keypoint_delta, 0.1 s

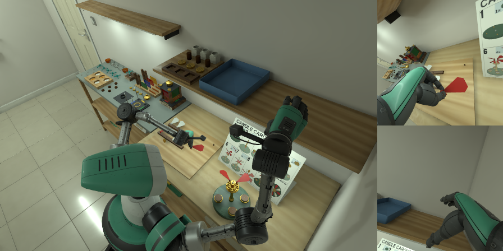R 226 456 481, 18 64 75, 58 -68 45, 96, tips 15 -12 123, 21 106 124, 4 106 125, -13 107 122, -28 104 102. L -69 940 801, 4 100 5, -12 5 -99, 0, tips 15 -39 124, 16 -54 125, 7 -44 66, -10 -41 60, -21 -40 54. Base. Camera 1133, -6 70 71, 100 9 0

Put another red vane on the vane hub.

R500500500i500500500m500500500r500500500 L534478452501500496508500494t500494499i501505498m500500500r500500500l501500500 B500500500
